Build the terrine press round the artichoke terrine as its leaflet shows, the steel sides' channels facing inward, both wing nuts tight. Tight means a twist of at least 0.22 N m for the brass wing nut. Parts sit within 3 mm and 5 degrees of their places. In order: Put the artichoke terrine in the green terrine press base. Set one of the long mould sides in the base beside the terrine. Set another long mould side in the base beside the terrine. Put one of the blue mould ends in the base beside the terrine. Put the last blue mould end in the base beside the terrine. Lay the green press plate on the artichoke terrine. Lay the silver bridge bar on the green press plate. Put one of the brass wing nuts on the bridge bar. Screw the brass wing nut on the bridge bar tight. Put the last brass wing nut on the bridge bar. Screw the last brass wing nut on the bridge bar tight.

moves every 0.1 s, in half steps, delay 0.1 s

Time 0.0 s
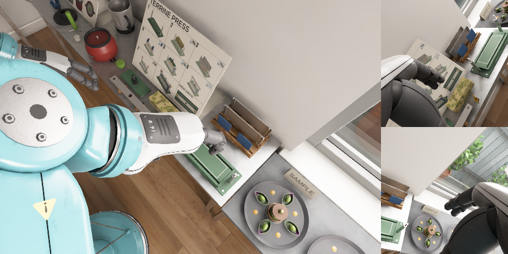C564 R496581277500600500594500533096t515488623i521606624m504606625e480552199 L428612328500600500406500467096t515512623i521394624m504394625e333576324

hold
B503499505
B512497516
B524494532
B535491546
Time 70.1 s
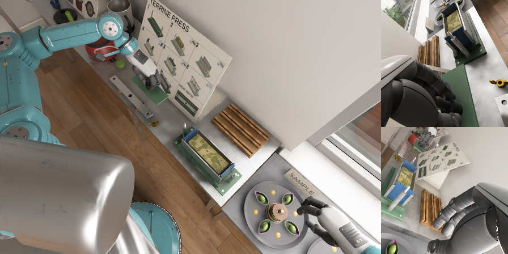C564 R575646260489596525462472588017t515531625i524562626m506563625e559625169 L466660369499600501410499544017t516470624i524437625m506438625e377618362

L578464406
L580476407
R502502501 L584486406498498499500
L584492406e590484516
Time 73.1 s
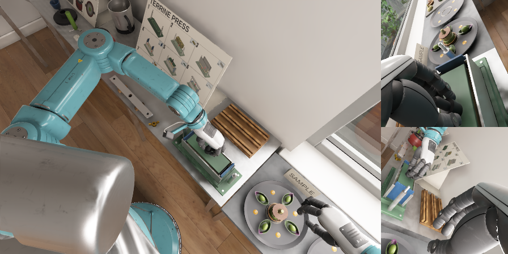C564 R576646260489596525462472588017t515531625i524562626m506563625e559625169 L518671313498600500409498542017t515470624i524437625m506438625e437617365

L500510500
L500508500
hold
hold
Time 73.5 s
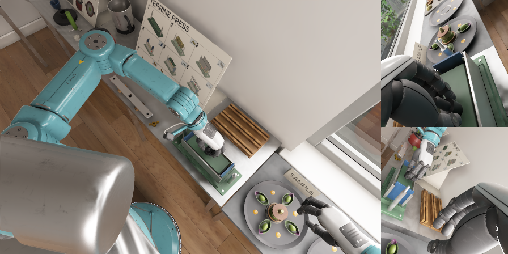C564 R576646260489596525462472588017t515531625i524562626m506563625e559625169 L518673313498600500409499542017t515470624i524438625m506438625e437618365

Lt500490497i499505498m500505498
Lt500497499i500502499m500502499
Lt500501500i500499500m500499500
Lt500501500i500498500
Lt500501500i500498500m500498500
Lt500502500i500497500m500497500
Lt500505500i500495500m500492500
Lt500505500i500495500m500494500
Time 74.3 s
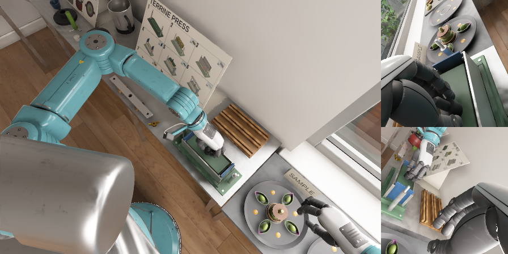C564 R576646260489596525462472588017t515531625i524562626m506563625e559625169 L517673313498600500409498542023t515473624i524434625m507435625e437618365

Lt500503500
hold
L500496500
L500474500
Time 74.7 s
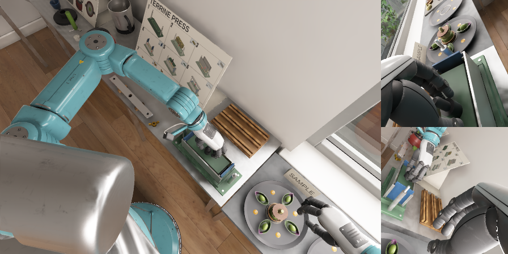C564 R576646260489596525462472588017t515531625i524562626m506563625e559625169 L518673313498600500409498542032t515477624i524430625m507430625e437618365

L499448502
L490422509500496500500e487452501
L478412523500490500500t500502500i500497500m500497500
L452438552500476500500t500506500i500494500m500494500
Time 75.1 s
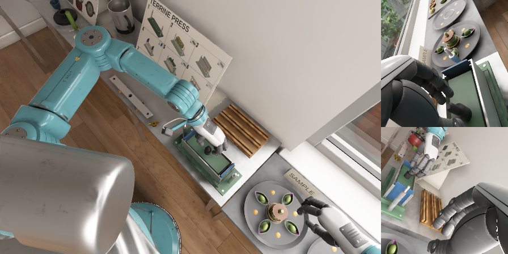C564 R576646260489596525462472588017t515531625i524562626m506563625e559625169 L517664314498600500409498542032t515477624i524430625m507430625e436613365

L426476578500464500500
L412498592500458500500
L412504592500456500500e378506510
L411506590500456500500e380506498
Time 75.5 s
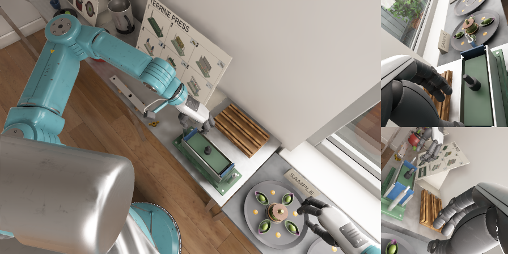C564 R575646260489596525462472588017t515531625i524562626m506563625e559625169 L503656329499600500402499520043t515482624i524424625m507424625e416609369

L408508586500458500500e378512488
L405514583502458501500e379522480
L402518580502458501500e383524469
L402522575499458502500e389524460
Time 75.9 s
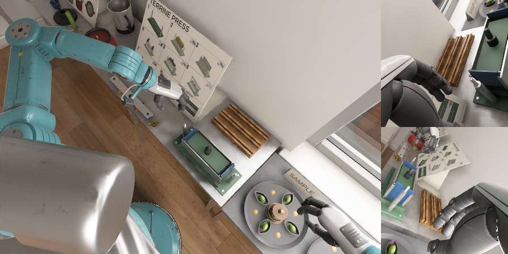C564 R576645260489596525462472588017t515531625i524562626m506563625e559624169 L483657347500600500401500488043t515482624i524424625m507424625e390612366

L400522574499458502500e395524450
L398522574501458503500
L398522574502458501500
L400528573502458501500
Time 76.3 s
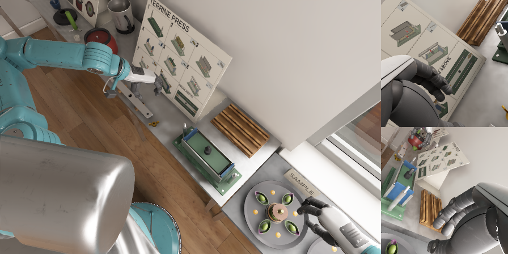C564 R575645260489596525462472588017t515531625i524562626m506563625e559625169 L462662362500600500409500458043t515482624i524424625m507424625e367617356

L406536568501460503500
L427554553499468502500
L451570537500480500500e474510473
L476566518502490501500e489508489
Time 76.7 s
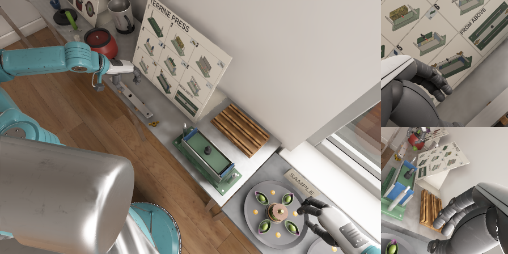C564 R575645260489596525462472588017t515531625i524562626m506563625e559625169 L442672377500600499425500434043t515482624i524424625m507424625e352621342

L491548507e499506502
L500524500
hold
hold
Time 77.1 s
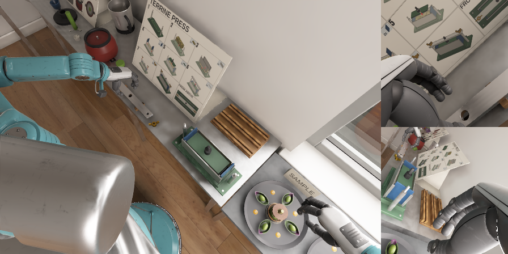C564 R575645260489596525462472588017t515531625i524562626m506563625e559625169 L440680378500600500427500432043t515482624i524424625m507424625e352622342

hold
L500522500
L500544500
L499552502498500499500
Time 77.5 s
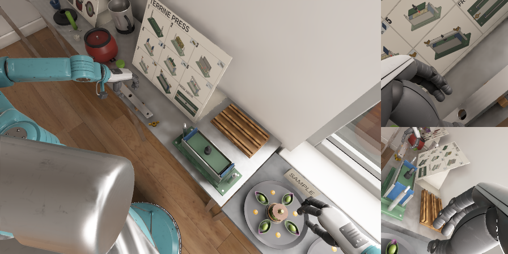C564 R575646260489596525462472588017t515531625i524562626m506563625e559625169 L440685378499600500427500432043t515482624i524424625m507424625e353622343

L499544502
L500526500
hold
hold
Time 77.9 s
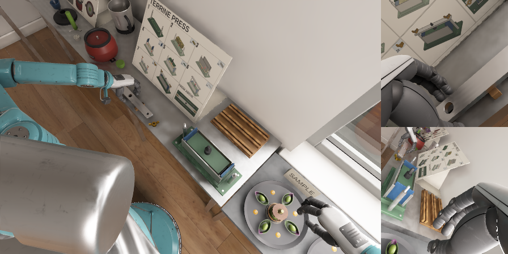C564 R575646260489596525462472588017t515531625i524562626m506563625e559625169 L440691378500600499427499432043t515482624i524424625m507424625e354622344

Lt500496500i500502500m500503500
Lt500494500i500504500m500505500
Li500504500m500505500
Lt500495500i500504500m500505500
Lt500496500i500504500m500505500
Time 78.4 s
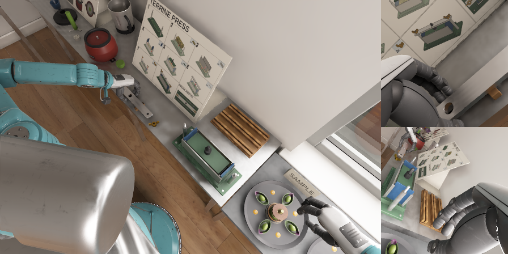C564 R576646260489596525462472588017t515531625i524562626m506563625e559625169 L440691378500600499427500432035t515478624i524427625m507428625e354622344

Lt500496500i500504500m500505500
Lt500496500i500504500m500503500
Lt500501500i500504500m500500499
Lt500497499i499500500m500503499
Lt501491498i499502499m500506498
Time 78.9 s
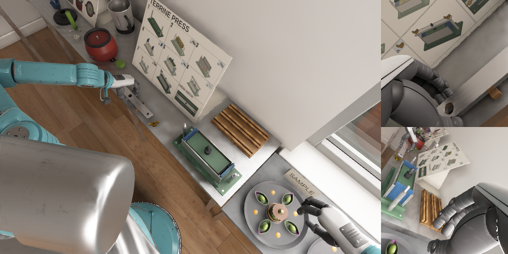C564 R576646260489596525462472588017t515531625i524562626m506563625e559625169 L440691378500600500427500432028t515475625i524432625m507432625e354622344

Lt502484496i499505499m499508498
Lt502483496i500506499
Lm499508497
Lt501485496i499507498m500509497
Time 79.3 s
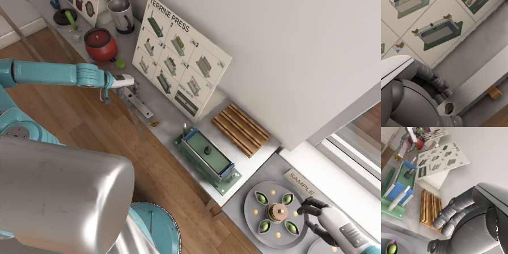C564 R576646260489596525462472588017t515531625i524562626m506563625e559625169 L440691378500600500427500432025t515473624i523433625m507433625e354622344

Li499507498
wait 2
L500476500
L505448498
L521422489
L540410479
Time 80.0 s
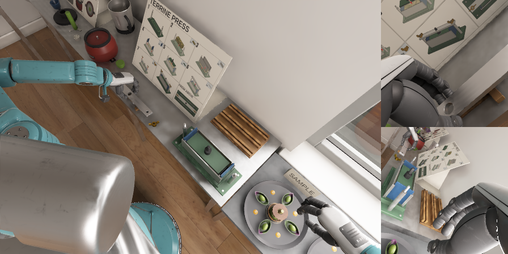C564 R575646260489596525462472588017t515531625i524562626m506563625e559625169 L440686378500600500427500432025t515473624i523433625m507433625e353621343

L564412469
L580422461
L591432454
L593438449e594470567
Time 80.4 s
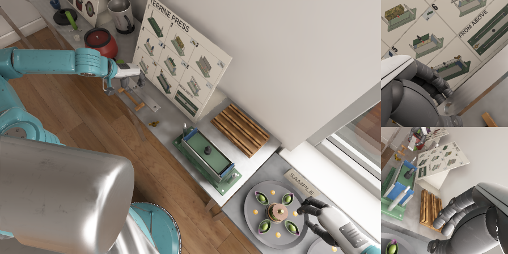C564 R575646260489596525462472588017t515531625i524562626m506563625e559625169 L455666371500600500427500431025t515473624i523433625m507433625e365618355

L595448439e609462560
L594460432e619460551
L591476422501500498500e628466540
L587488416e633466527
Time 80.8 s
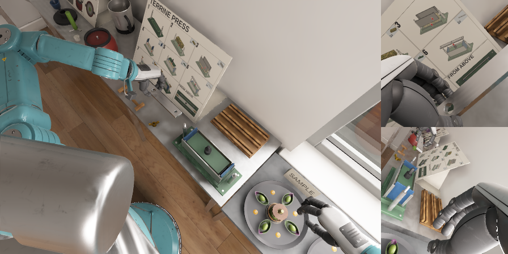C564 R575645260489596525462472588017t515531625i524562626m506563625e559624169 L472657360500600500427500431025t515473624i523433625m507433625e383612364

L585494411
L583498410500500500500
L583500410
L585498411e640478473
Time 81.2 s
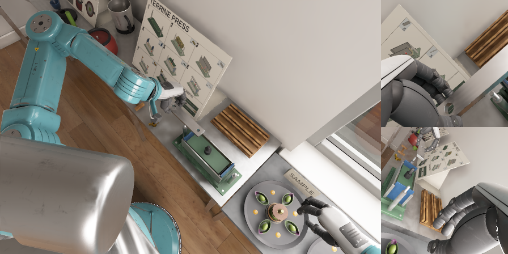C564 R575645260489596525462472588017t515531625i524562626m506563625e559625169 L490656342500600500427500431025t515473624i523433625m507433625e412606368

L585498409e634480460
L583500410e626484449
L574502417
L561506432
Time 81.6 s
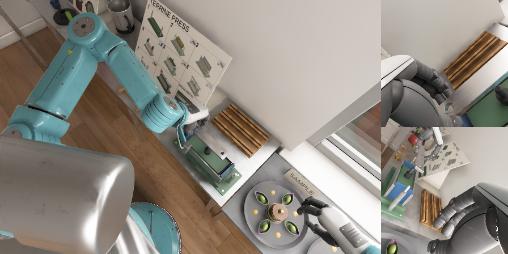C564 R576646260489596525462472588017t515531625i524562626m506563625e559625169 L510656321500600500427500431025t515473624i523433625m507433625e447602358

L541516456
L519526479
L504520495
hold
